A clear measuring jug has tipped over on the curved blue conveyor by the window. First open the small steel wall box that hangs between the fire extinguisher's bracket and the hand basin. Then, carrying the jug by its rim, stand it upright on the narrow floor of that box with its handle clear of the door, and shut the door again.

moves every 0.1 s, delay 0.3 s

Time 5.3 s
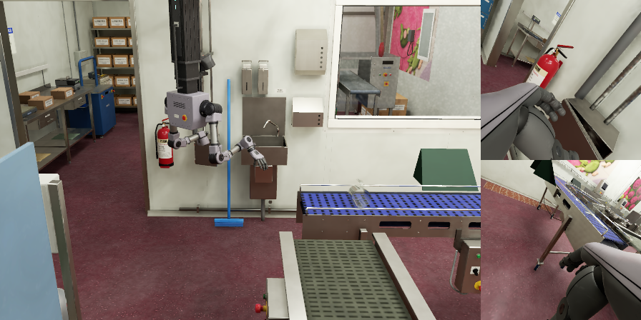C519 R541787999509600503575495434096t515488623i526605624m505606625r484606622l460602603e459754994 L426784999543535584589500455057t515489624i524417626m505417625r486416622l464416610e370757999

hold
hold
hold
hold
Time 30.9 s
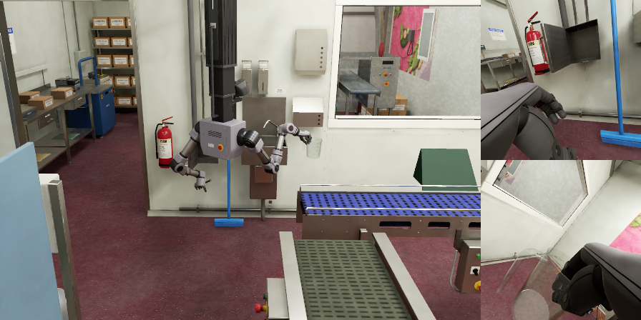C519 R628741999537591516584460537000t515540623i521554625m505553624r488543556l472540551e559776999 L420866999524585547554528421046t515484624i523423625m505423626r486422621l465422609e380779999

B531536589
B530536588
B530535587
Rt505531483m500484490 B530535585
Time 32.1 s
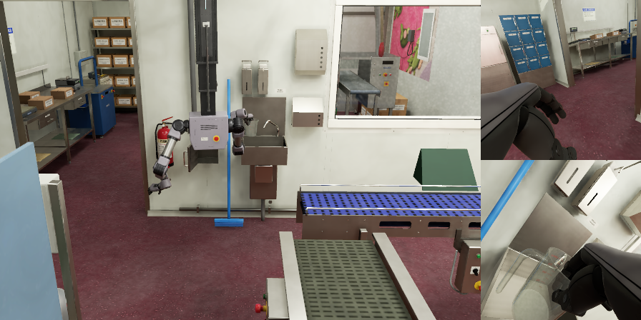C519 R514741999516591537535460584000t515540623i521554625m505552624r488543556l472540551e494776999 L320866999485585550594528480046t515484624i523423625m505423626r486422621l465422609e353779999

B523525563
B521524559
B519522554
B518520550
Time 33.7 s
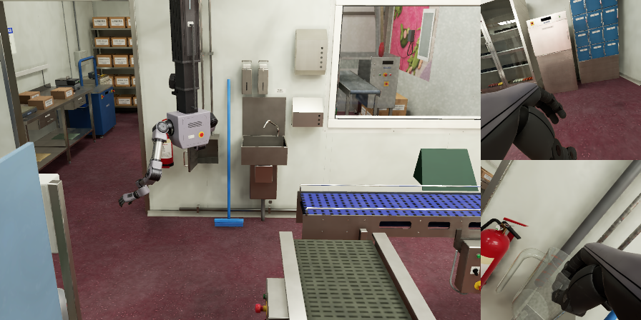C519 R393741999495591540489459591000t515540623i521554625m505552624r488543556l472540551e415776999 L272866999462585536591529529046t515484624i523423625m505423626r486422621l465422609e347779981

R504504499
R511509499500502500500
R522518498500503500500
R531526498501504500500
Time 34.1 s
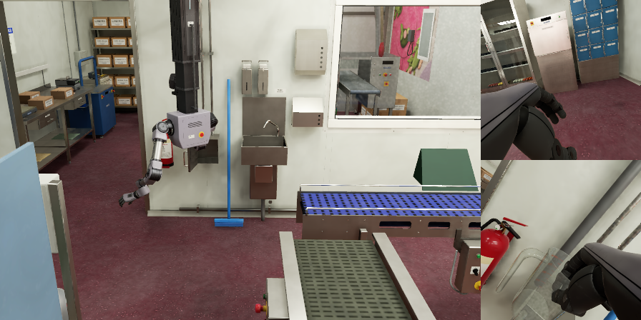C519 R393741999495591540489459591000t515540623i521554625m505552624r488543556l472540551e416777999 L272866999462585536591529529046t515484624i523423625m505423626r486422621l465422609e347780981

R537531497501505500500
R539533496500506500500
R535536497500505500500
R529539498500505500500
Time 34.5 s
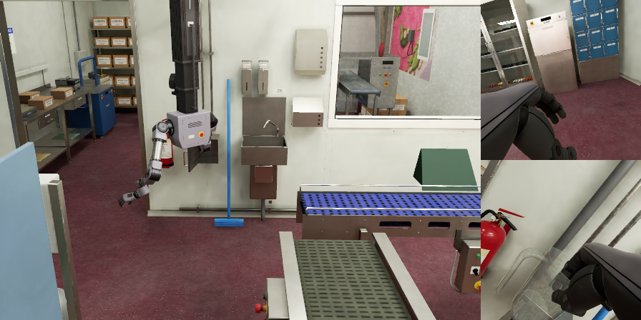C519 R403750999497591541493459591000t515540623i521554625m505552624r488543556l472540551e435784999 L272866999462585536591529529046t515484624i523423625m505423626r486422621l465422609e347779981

R520545498500504499500
R511549499500504500500
R506552500500504500500
R503551501501503500500
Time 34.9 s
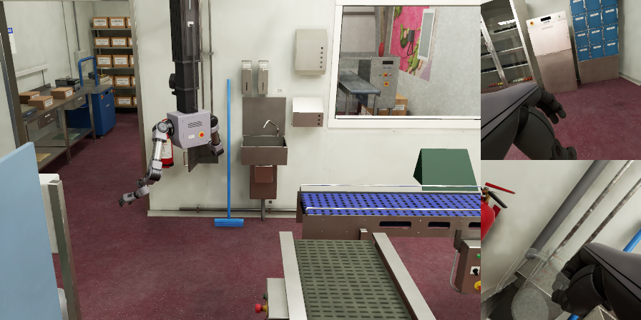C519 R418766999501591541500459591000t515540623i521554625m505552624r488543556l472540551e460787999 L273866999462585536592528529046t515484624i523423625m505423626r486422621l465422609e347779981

R502553501501503500500
R502553500501503500500
R502553500500503500500
R502551501500503500500
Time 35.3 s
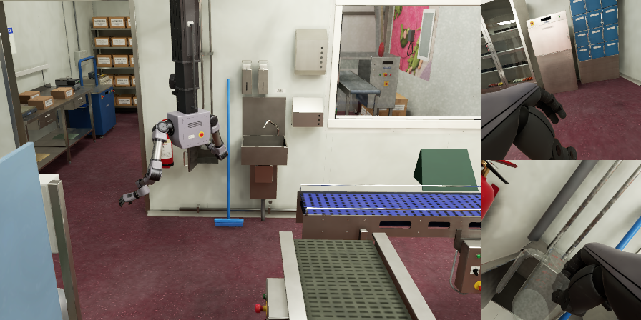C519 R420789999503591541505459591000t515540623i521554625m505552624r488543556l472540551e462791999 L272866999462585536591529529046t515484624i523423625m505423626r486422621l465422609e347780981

R502549501500503500500
R502544501501502500500
R502534500501502500500
R501521500
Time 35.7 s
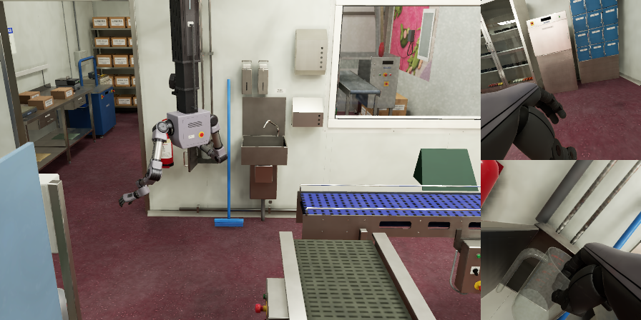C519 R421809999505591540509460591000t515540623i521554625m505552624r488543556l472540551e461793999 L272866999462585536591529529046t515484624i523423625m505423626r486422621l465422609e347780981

R500508501
R500502501500500500500t504530485i498480490m500483489
hold
hold
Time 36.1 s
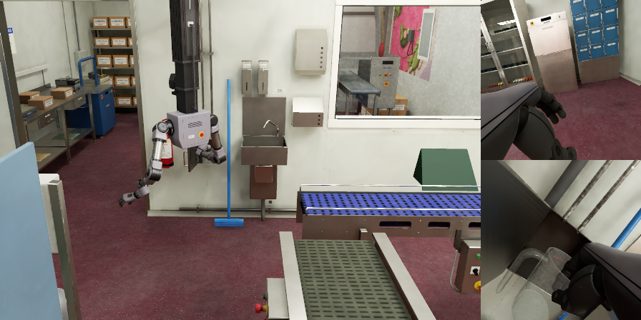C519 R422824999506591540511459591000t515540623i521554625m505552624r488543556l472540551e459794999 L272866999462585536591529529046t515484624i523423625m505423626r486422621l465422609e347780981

hold
R501499506
R501500514
R502502526
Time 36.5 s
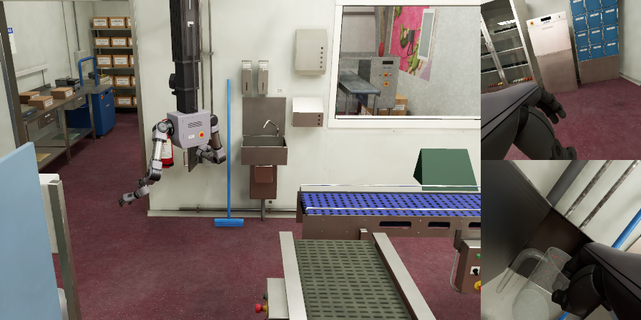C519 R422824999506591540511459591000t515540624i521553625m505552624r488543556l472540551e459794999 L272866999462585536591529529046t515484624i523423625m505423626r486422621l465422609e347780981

R502502535
R502502540500500499500
R502501541
R501501539
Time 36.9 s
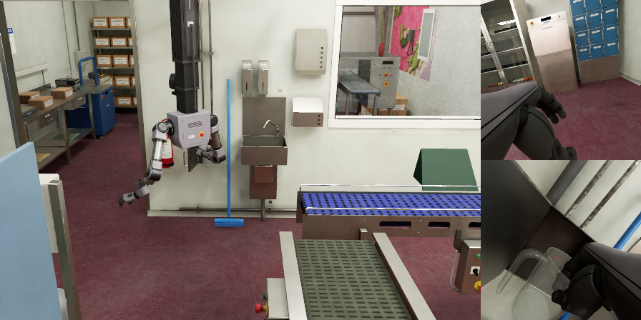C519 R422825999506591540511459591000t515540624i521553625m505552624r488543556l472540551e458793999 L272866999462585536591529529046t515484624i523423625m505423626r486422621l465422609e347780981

R501500538
R501500537
R501500536
R501501533
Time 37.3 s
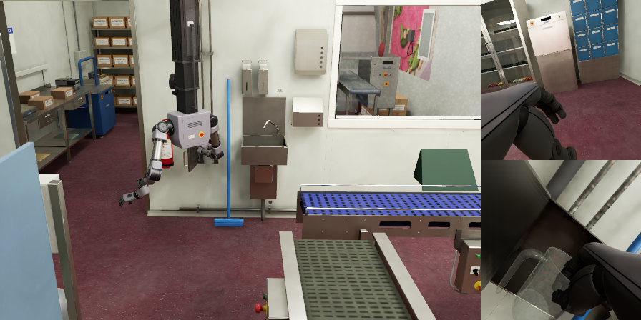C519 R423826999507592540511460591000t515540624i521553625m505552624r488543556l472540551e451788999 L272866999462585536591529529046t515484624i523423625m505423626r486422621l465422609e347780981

R500502528
R500503525
R501503523
R501503520
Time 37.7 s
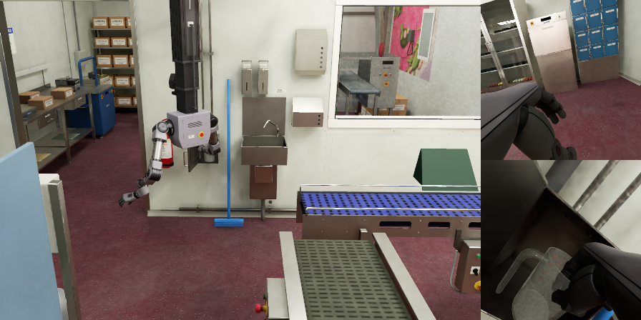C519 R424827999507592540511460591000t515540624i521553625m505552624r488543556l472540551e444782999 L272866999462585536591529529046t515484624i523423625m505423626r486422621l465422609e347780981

R501504516
R500504510
R500504505
R500504502
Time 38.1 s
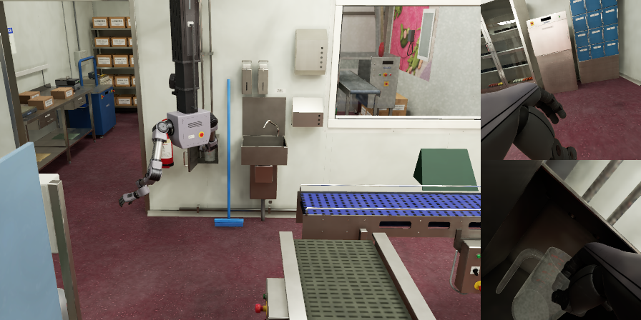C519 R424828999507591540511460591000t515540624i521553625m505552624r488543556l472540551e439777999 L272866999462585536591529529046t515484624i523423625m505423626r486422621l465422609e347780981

R500502501
hold
hold
hold
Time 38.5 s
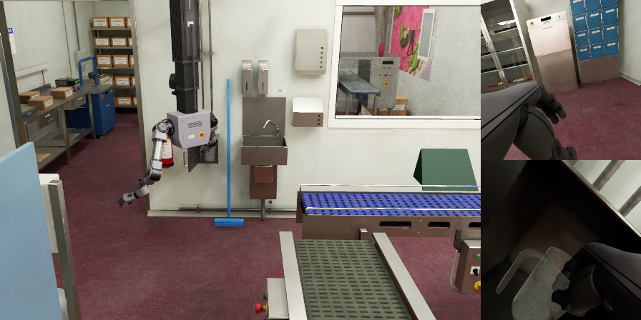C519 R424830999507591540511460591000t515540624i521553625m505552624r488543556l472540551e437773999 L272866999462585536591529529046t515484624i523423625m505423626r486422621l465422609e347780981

R500501499t502516494i499490495m500491495
Rt500499500i500499500m500499500
Ri500501500m500501500
hold
Rt500500499i500501500m500501500
Rt500499500
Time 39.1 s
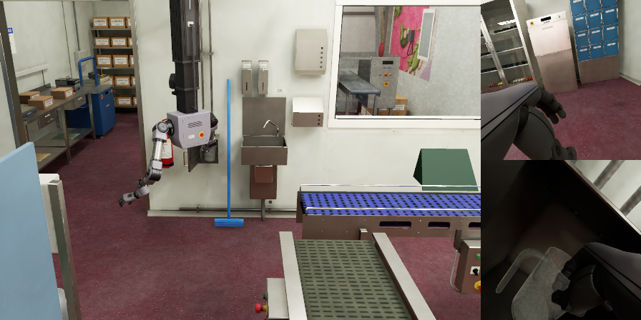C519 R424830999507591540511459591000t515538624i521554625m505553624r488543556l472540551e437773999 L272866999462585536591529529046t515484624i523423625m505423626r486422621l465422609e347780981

Rt500495500i500504500m500504500
Rt500490500i501509499m500510500r500498504l500499504
Rt500488500i501513499m500512500r500499505l501498505
Rt500489501i501511500m500512501r500499505l501498506
Rt500489501i501511501m500512501r500499505l500499504
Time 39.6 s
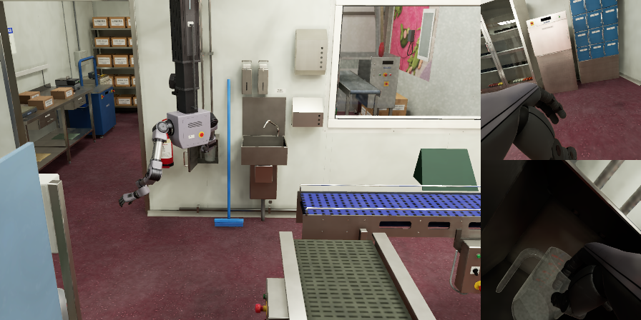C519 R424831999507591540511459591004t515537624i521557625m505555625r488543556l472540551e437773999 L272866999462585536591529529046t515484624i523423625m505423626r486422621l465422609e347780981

R499498500502500500500t500489501i501510501m500511501r500499505l500500503
R500496498504500500500t500489500i501511500m500512500r500499504l500500502
R500495496507500499500t500489500i501511500m500511500
R500494495509500499500t500489500i501511500m500511500r500499501
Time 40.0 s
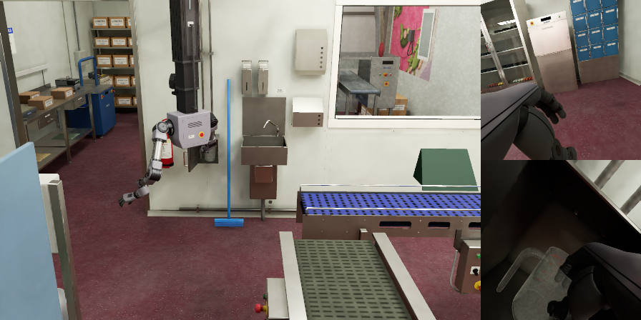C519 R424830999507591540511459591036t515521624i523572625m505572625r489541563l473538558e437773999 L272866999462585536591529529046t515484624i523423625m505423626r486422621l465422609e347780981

R500494495510500499500t500488500i501511500m500511500
R500494491509500499500t500488500i501511500m500511500
R500495485507500499500t500489500m500511500
R500497478504500500500t501493500i501508500m500511499
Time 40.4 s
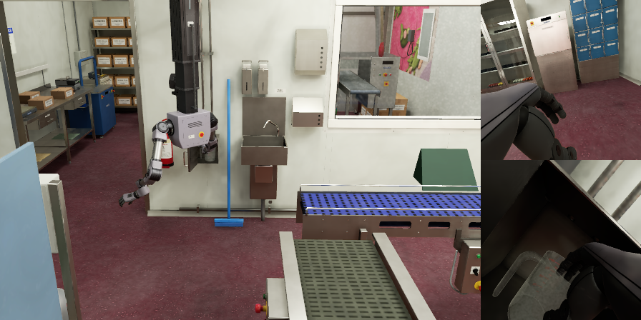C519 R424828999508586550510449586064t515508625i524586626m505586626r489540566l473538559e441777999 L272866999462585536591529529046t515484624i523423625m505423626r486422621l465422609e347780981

R499498473502500500500t500490499i501508500m500511500
R499498470i501507500
R499498468t500494499m500504500
R499498465i500503499
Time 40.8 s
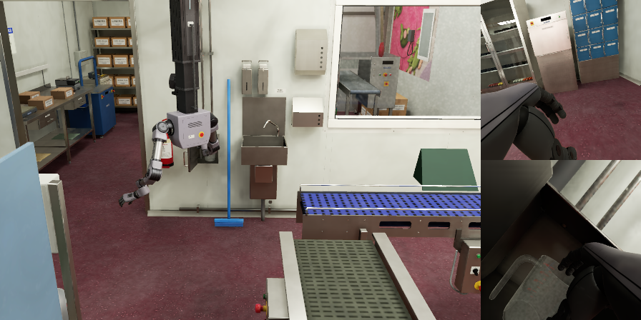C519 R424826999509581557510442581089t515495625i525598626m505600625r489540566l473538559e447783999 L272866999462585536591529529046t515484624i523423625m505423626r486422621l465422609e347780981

R499498464
R499498468
R499499477
R500499488
